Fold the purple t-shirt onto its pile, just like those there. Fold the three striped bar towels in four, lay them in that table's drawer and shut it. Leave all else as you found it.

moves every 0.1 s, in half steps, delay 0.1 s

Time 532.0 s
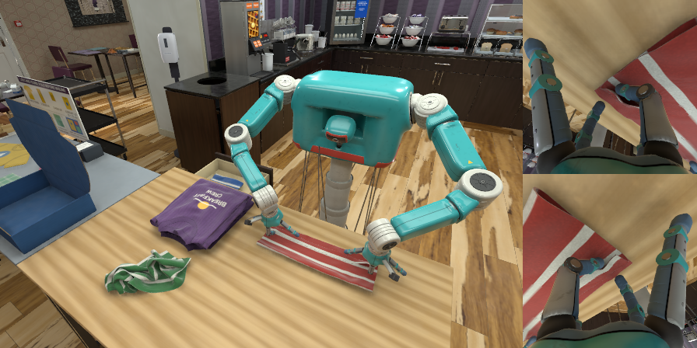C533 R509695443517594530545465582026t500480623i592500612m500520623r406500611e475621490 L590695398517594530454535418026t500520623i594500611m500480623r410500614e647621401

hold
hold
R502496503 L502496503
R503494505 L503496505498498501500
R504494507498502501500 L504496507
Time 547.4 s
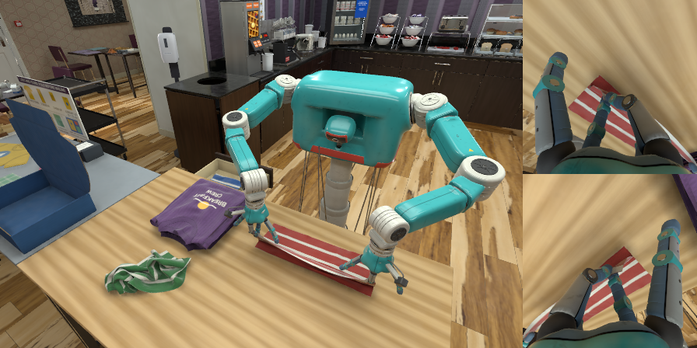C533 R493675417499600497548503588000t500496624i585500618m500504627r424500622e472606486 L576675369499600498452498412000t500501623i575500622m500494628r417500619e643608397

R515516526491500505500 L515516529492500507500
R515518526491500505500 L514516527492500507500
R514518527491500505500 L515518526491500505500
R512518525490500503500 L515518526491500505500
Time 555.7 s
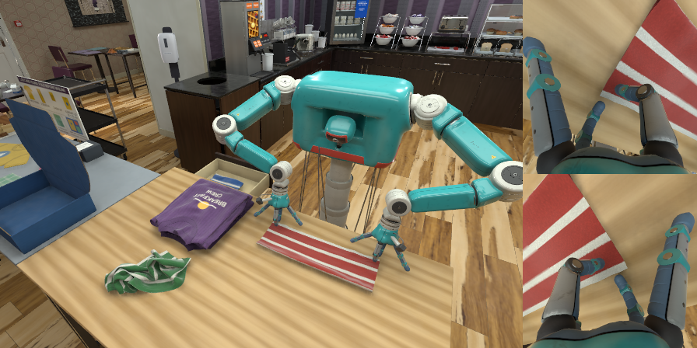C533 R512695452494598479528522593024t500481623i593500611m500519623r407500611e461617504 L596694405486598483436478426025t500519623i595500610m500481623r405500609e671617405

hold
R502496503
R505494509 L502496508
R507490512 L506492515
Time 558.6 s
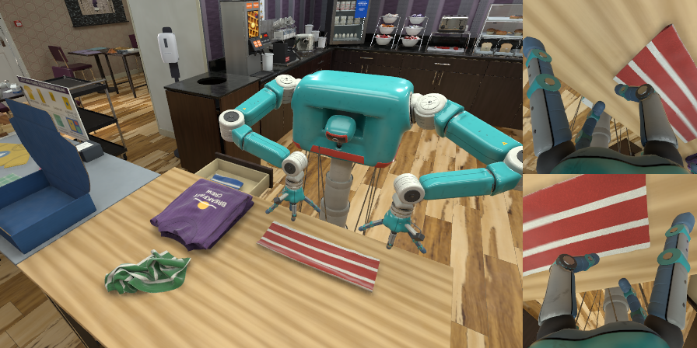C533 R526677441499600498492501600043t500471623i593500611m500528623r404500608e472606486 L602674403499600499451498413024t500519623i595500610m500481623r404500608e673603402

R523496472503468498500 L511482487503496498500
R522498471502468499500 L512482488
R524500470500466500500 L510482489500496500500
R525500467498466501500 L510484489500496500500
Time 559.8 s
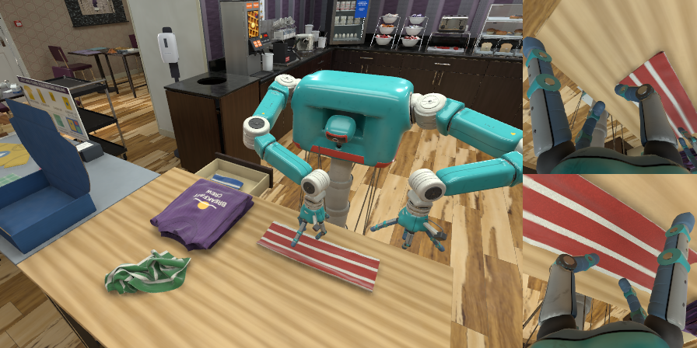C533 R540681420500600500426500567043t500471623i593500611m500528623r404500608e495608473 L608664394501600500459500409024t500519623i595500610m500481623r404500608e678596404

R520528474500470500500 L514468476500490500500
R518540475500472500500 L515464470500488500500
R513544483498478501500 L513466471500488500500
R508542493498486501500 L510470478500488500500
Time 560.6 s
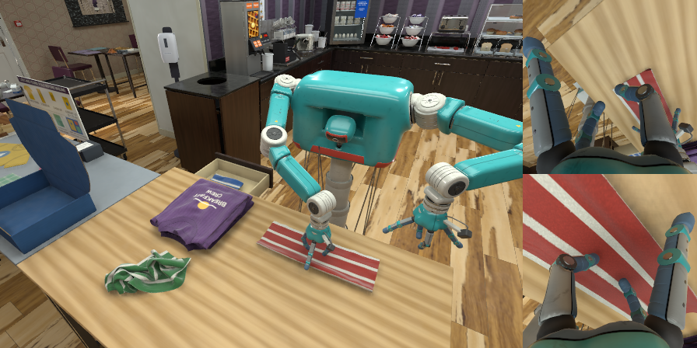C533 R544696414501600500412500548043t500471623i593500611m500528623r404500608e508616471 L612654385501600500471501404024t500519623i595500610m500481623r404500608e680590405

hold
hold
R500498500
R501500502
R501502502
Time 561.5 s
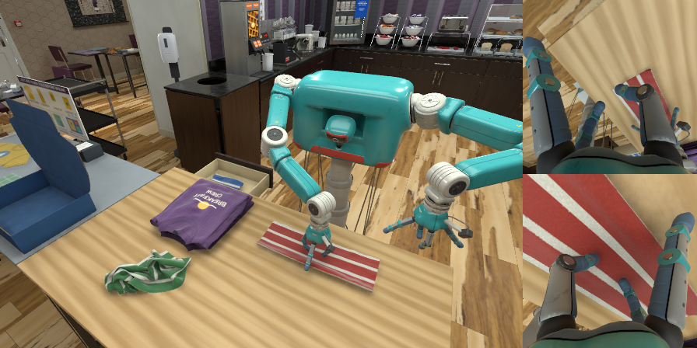C533 R544697414501600500412500548043t500471623i593500611m500528623r404500608e509617472 L612654385501600500471501404024t500519623i595500610m500481623r404500608e681590405

R501502502
R501502502
R501504502
hold
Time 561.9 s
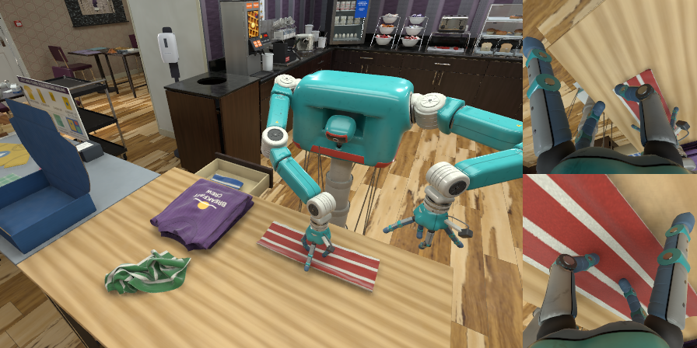C533 R544697414500600500412500548043t500471623i593500611m500528623r404500608e509617472 L612654385500600500471500404024t500519623i595500610m500481623r404500608e680590405

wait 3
Rt500508502m500494501
Rt500509502
Rt500510501m500494501
Rt500513499m500494501
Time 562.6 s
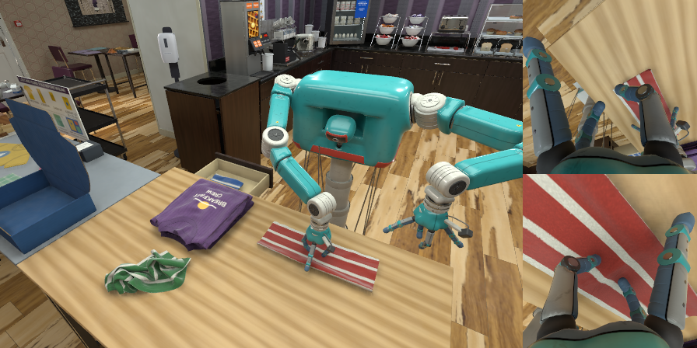C533 R545697414501600500412501548033t500478625i593500611m500525624r404500608e509617472 L612654385500600500471500404024t500519623i595500610m500481623r404500608e680590405

Rt500514497m500493500
Rt500515496m500493500
Rt500512496m500492499
Rm500492499
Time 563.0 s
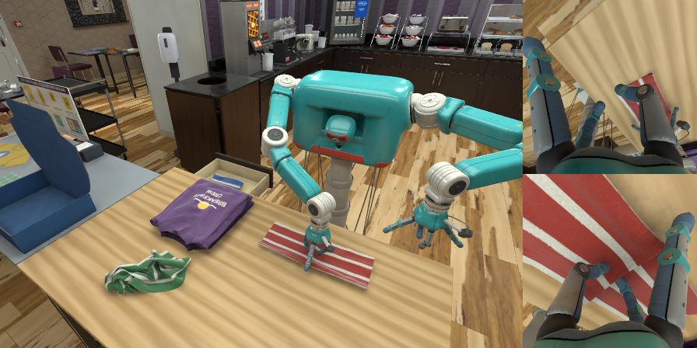C533 R544697414500600500412500548009t500494622i593500611m500517623r404500608e509617472 L612654385501600500471500404024t500519623i595500610m500481623r404500608e680590405

Rm500492498
Rm500492498
R501502502500500500500m500491498
Rm500491497
Rm500490496
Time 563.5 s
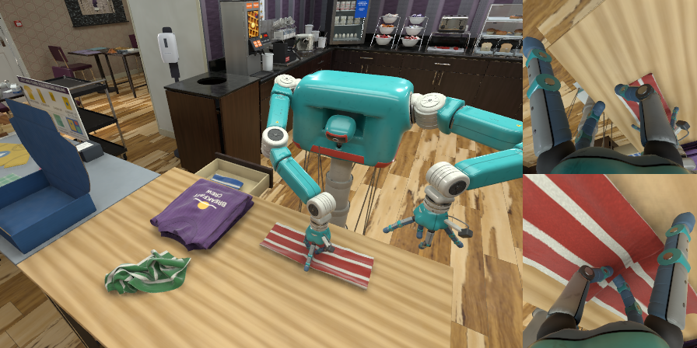C533 R544697414500600500412500548002t500497621i593500611m500512623r404500608e509617472 L612654385500600500471500404024t500519623i595500610m500481623r404500608e681590405

R503500501m500490496
R503492501m500490496
R501484502m500490496
R501472502
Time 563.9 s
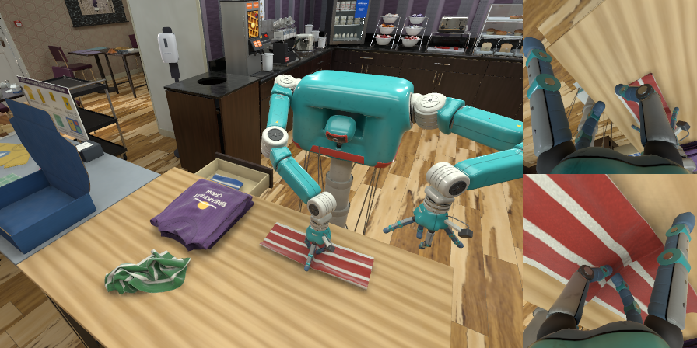C533 R544696414500600500412500548001t500495622i594500611m500510623r404500608e509616471 L612654385501600500471501404024t500519623i595500610m500481623r404500608e681590405

R501466502
R501464502
R500464500
R500466500
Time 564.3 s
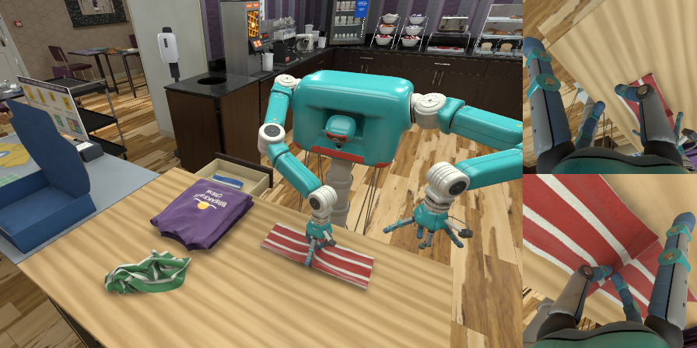C533 R544689414500600500412500548001t500495622i594500611m500510623r404500608e506612471 L612654385500600500471501404024t500519623i595500610m500481623r404500608e681590405

R501468502
R501468502
R501472502
R501478502
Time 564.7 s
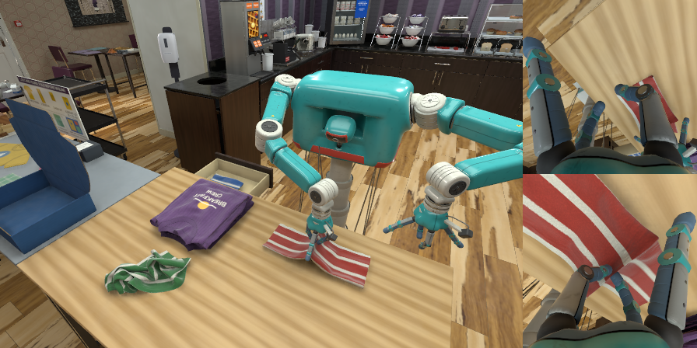C533 R544683414500600500412500548001t500495622i594500611m500510623r404500608e503609470 L612654385501600500471501404024t500519623i595500610m500481623r404500608e681590405

R503484501498502501500
hold
R501496502500500500500
hold
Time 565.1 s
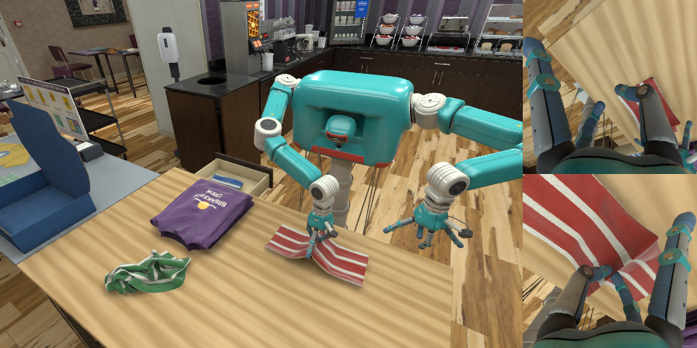C533 R545681414500600500413500549001t500495622i594500611m500510623r404500608e503608470 L612654385501600500471501404024t500519623i595500610m500481623r404500608e681590405

hold
R498484501
R498468501
R501454502
R503446501
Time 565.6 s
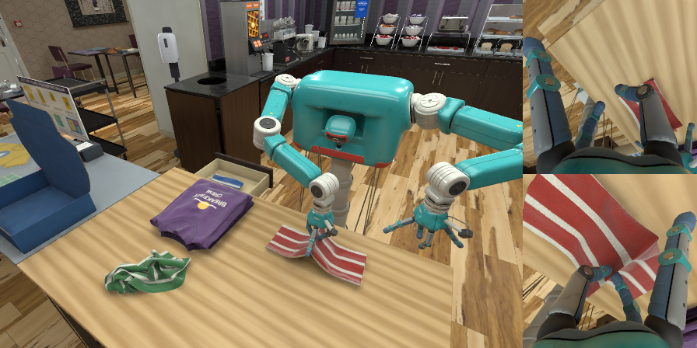C533 R544677414500600500413500549001t500495622i594500611m500510623r404500608e501604470 L612654385501600500471501404024t500519623i595500610m500481623r404500608e681590405

R501442502
R499442503
R501442502
R501442502
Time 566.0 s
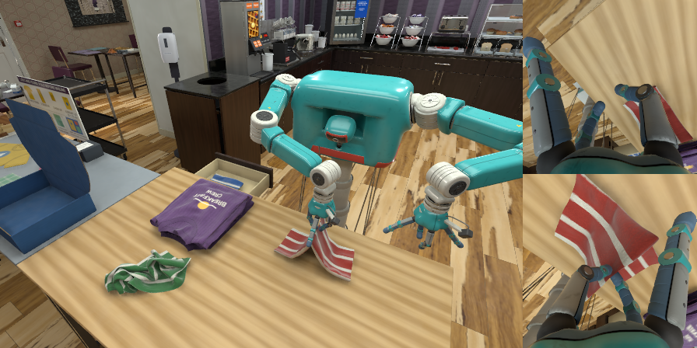C533 R544665414500600500413500549001t500495622i594500610m500510623r404500608e499598469 L612654385501600500471501404024t500519623i595500610m500481623r404500608e681590405

R501444502
R501442502500498500500
R498444501
R498442501
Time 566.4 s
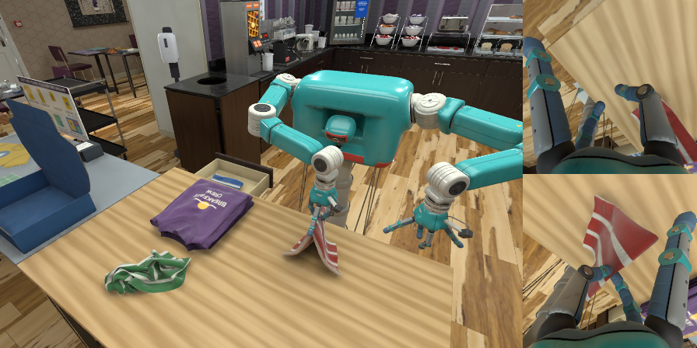C533 R544653414500600500412500548001t500495622i594500610m500510623r404500608e498591469 L612654385501600500471501404024t500519623i595500610m500481623r404500608e681590405

R497444502
R495444503
R495448503
R495454503
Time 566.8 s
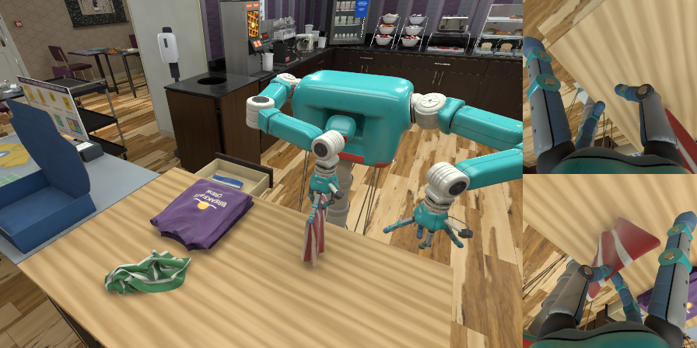C533 R543641414500600500412500548001t500495622i594500610m500510623r404500608e497585470 L612654385501600500471501404024t500519623i595500610m500481623r404500608e681590405

R495462503
R497472502
R497486502
hold
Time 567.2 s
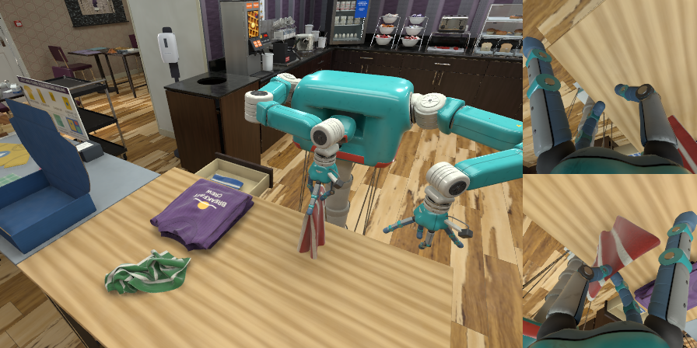C533 R542635414500600500412500548001t500495622i595500610m500510623r404500608e496581470 L612654385501600500471501404024t500519623i595500610m500481623r404500608e681590405

R501496502
hold
hold
hold
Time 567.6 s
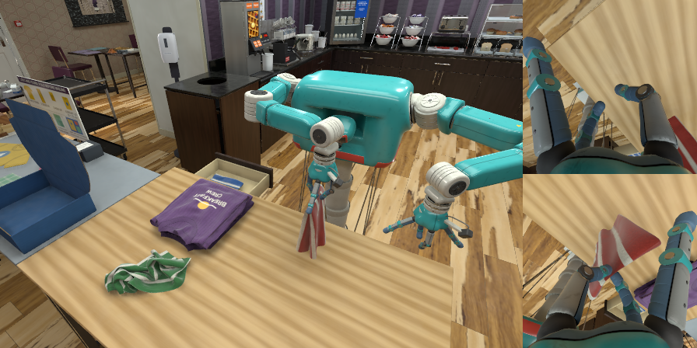C533 R542635414500600500412500548001t500495622i595500610m500510623r404500608e496581470 L612654385501600500471501404024t500519623i595500610m500481623r404500608e681590405

R501498502
hold
hold
hold
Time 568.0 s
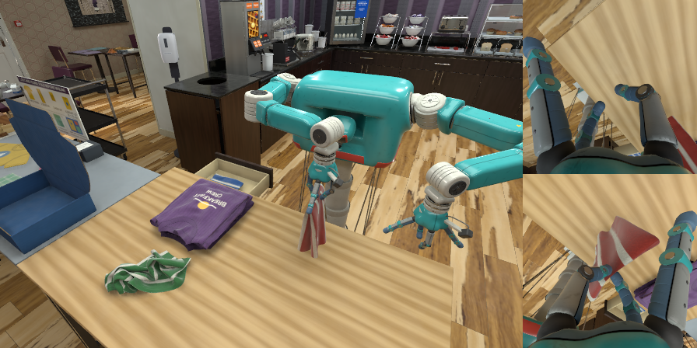C533 R542635414500600500412500548001t500495622i595500610m500510623r404500608e496581470 L612654385501600500471501404024t500519623i595500610m500481623r404500608e681590405

hold
hold
hold
hold
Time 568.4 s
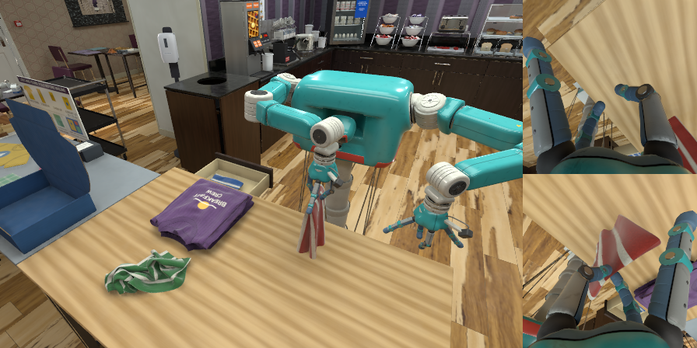C533 R542635414500600500412500548001t500495622i595500610m500510623r404500608e496581470 L612654385501600500471501404024t500519623i595500610m500481623r404500608e681590405

hold
hold
hold
hold
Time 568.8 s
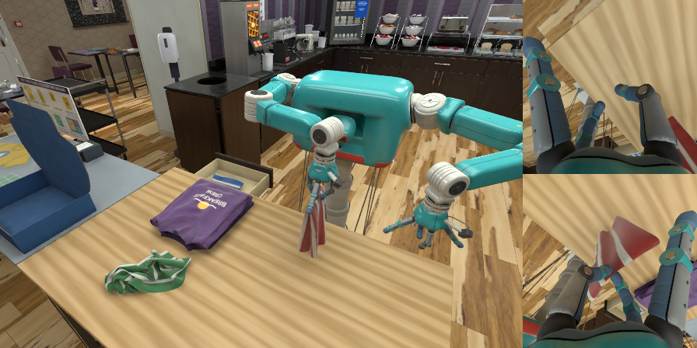C533 R542635414500600500412500548001t500495622i595500610m500510623r404500608e496581470 L612654385501600500471501404024t500519623i595500610m500481623r404500608e681590405

hold
hold
hold
hold
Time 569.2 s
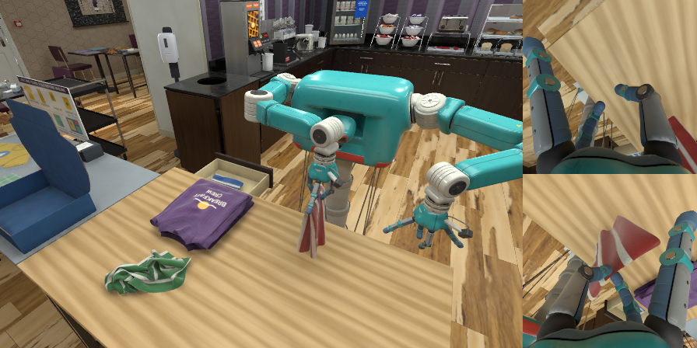C533 R542635414500600500412500548001t500495622i595500610m500510623r404500608e496581470 L612654385501600500471501404024t500519623i595500610m500481623r404500608e681590405

hold
R484488509498504501500
R467476515497510499500
R449468521497516499500
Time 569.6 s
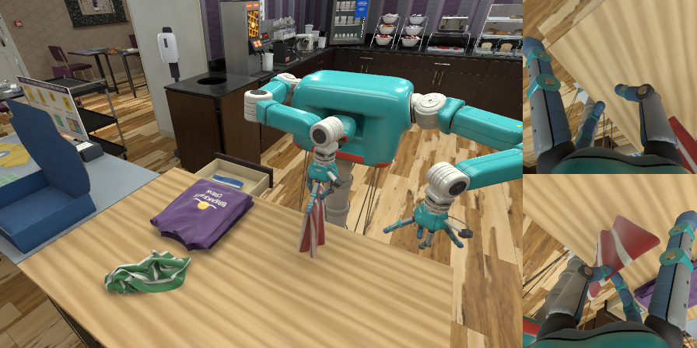C533 R540633415499600499413500550001t500495622i595500610m500510623r404500608e492580472 L612654385500600500471501404024t500519623i595500610m500481623r404500608e681590405

R439464527496518500500
R436462529496518500500
R436466529496518500500
R437472530496518500500
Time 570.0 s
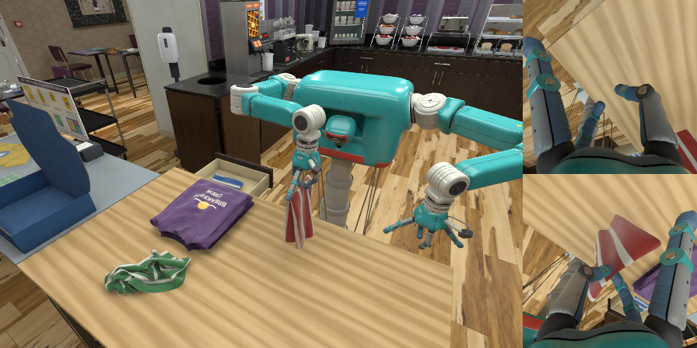C533 R528627420500600496420502559001t500495622i595500610m500510623r404500608e482577477 L612654385500600500471501404024t500519623i595500610m500481623r404500608e681590405

R436476533496520500500
R435480536496524500500
R436484538496528500500
R436488538497530499500
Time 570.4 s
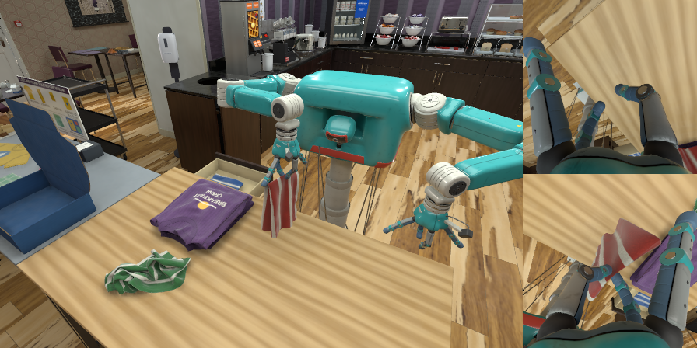C533 R512622427499600492432505573001t500495622i595500609m500510623r404500608e467574490 L612654385500600500471501404024t500519623i595500610m500481623r404500608e681590405

R435488539497530499500
R433488540496530500500
R435488539496530500500
R435490539496530498500
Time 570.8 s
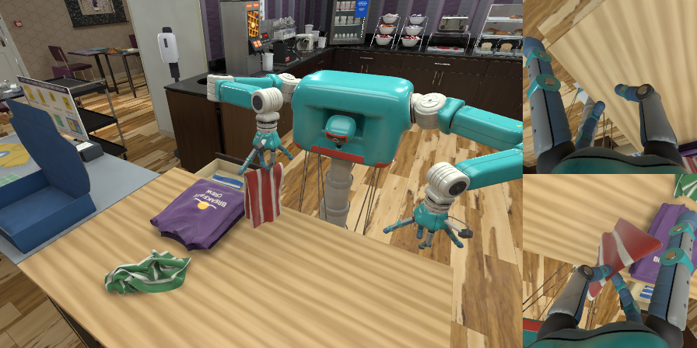C533 R498620436497599490450508586001t500495622i595500609m500510623r404500608e458573502 L612654385501600500471501404024t500519623i595500610m500481623r404500608e681590405

R433490540496530498500
R432490538496530500500
R433492540496530500500
R435492539497530499500
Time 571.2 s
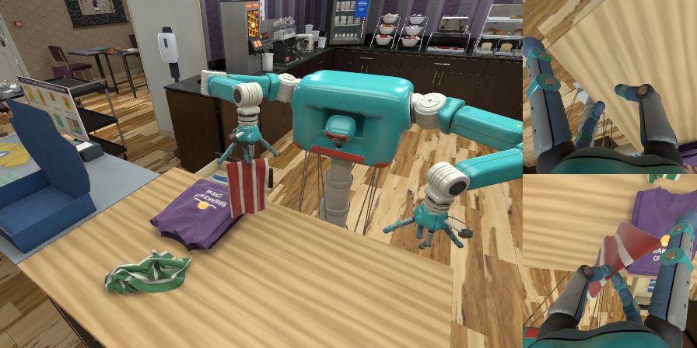C533 R483619444496599487471511595001t500495622i595500609m500509623r404500608e451573516 L612654385501600500471501404024t500519623i595500610m500481623r404500608e681590405

R433492540497530499500
R433494540496530500500
R435496539496530500500
R436496538497532499500
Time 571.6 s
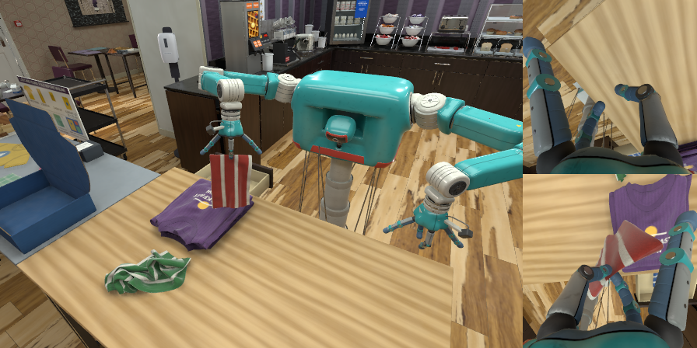C533 R468618452493599485494514599001t500495622i595500609m500509623r404500608e448572529 L612654385501600500471501404024t500519623i595500610m500481623r404500608e681590405

R438496537497532499500
R438498541497530499500
R440498547499530498500
R443498552500532500500
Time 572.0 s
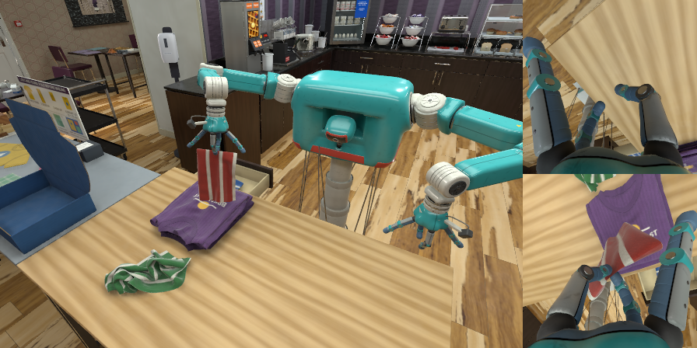C533 R454618460490598485517516597001t500495622i595500609m500509623r404500608e446572540 L612654385501600500471501404024t500519623i595500610m500481623r404500608e681590405

R445500556500532500500
R445500560498532501500
R447500564498532501500
R452500568500530500500
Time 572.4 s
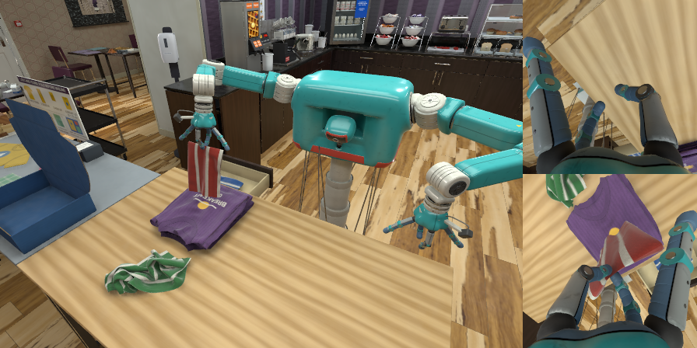C533 R442618473487598487540517590001t500495622i595500609m500509623r404500608e447571553 L612654385501600500471501404024t500519623i595500610m500481623r404500608e681590405

R453502570499530498500
R456502570499532498500
R458502571500532500500
R461504572500532500500
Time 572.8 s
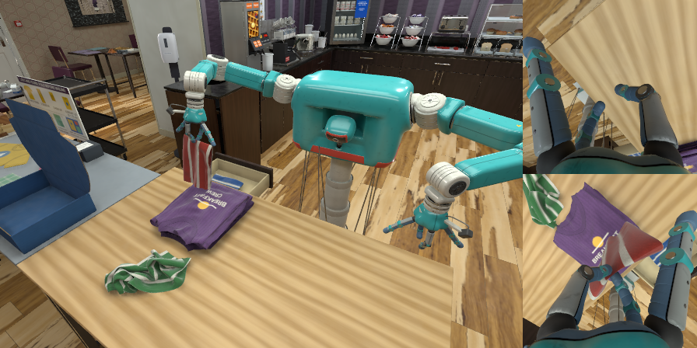C533 R432619487486598490560517578001t500495622i595500609m500509623r404500608e450569566 L612654385501600500471501404024t500519623i595500610m500481623r404500608e680590405

R464504572500532500500
R468504572499530498500
R473506569499530498500
R476506565500532500500
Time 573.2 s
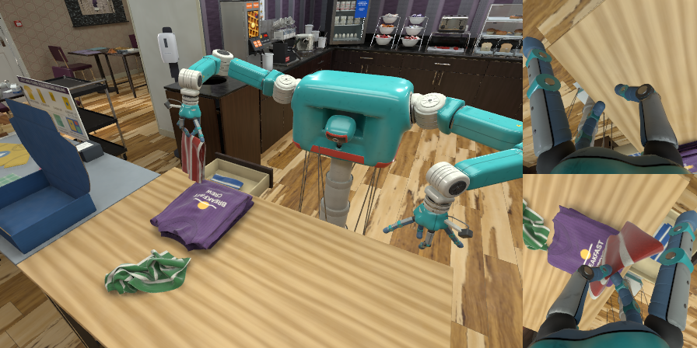C533 R424621503484599493577517562001t500495622i595500609m500509623r404500608e456566577 L612654385501600500471501404024t500519623i595500610m500481623r404500608e680590405

R479506563500532500500
R483506561499530498500
R485510562498530497500
R489514564498530497500
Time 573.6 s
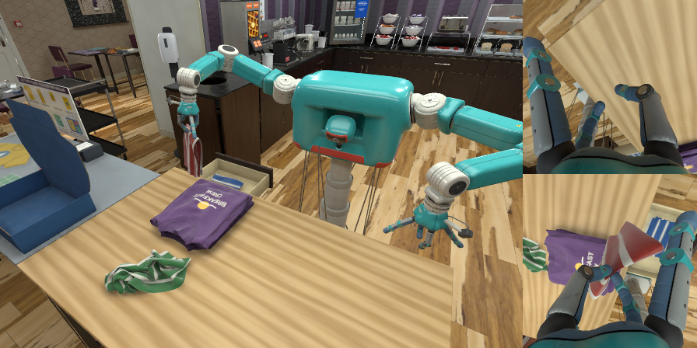C533 R420623517484599496589516542001t500495622i595500609m500509623r404500608e461563584 L612654385501600500471501404024t500519623i595500610m500481623r404500608e680590405

R490518566500530496500e525494531
R494522569500530496500
R497524569497530495500
R499526570497530495500
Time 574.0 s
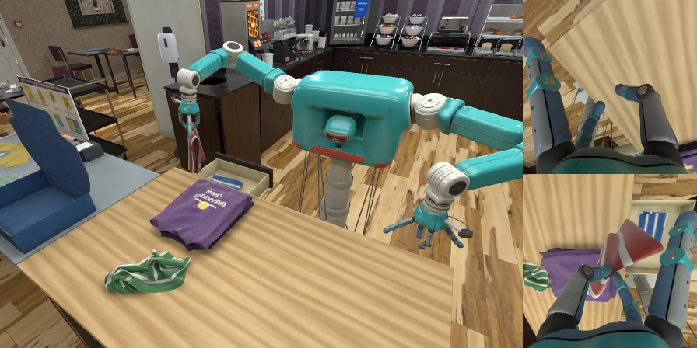C533 R418628531487599499597513520001t500495622i595500609m500509623r404500608e467561591 L612654385501600500471501404024t500519623i595500610m500481623r404500608e681590405

R500528572500530496500
R504532574500530496500
R507534575500530496500
R510536576500530496500
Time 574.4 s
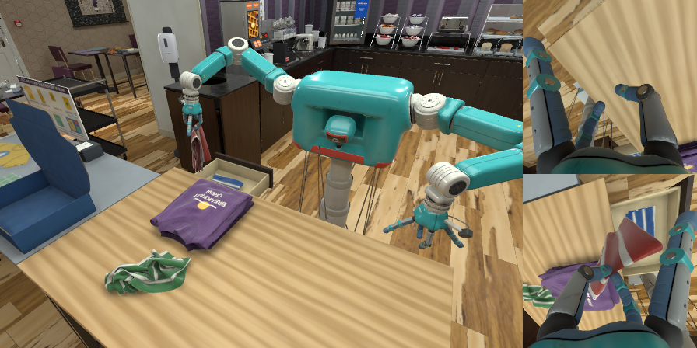C533 R418635547490600500599510497001t500495622i595500609m500509623r404500608e473558595 L612654385501600500471501404024t500519623i595500610m500481623r404500608e681590405

R511536575498528497500e524496521
R515534568498528497500
R515530561498524497500
R512524548501518497500
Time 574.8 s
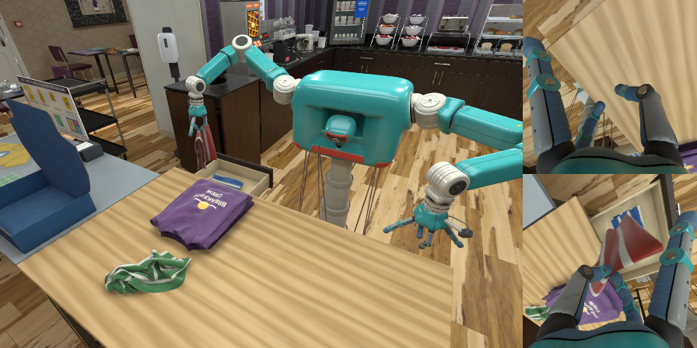C533 R421643562493600500597507476001t500495622i595500609m500509623r404500608e478557599 L612654385501600500471500404024t500519623i595500610m500481623r404500608e680590405

R510516533501514497500
R506508518
R501500506500502500500
hold
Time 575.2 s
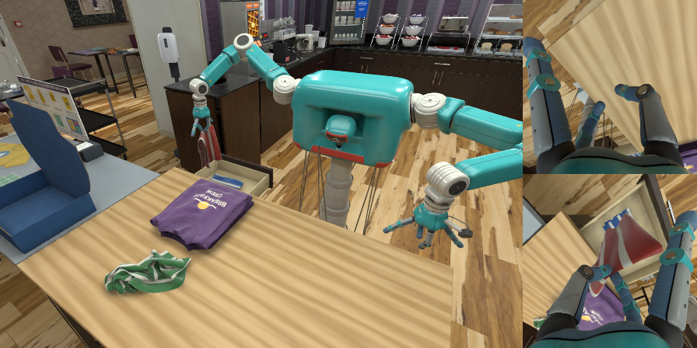C533 R423647568495600501594505468001t500495622i595500609m500509623r404500608e479556600 L612654385501600500471501404024t500519623i595500610m500481623r404500608e680590405

hold
hold
hold
E498500
